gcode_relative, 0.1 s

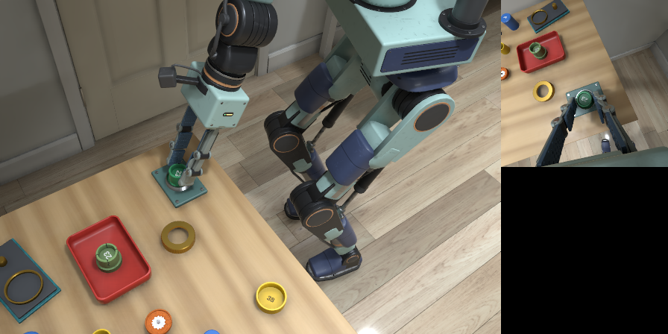R 491 262 49, 39 10 -91, 24 -97 0, 40. Base. Camera 553 811 722, -20 -60 -78, -96 26 5

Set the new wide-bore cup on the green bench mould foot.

G91 G1 X0.0 Y0.0 Z0.0 A0.0 B0.0 C0.0 S50.0
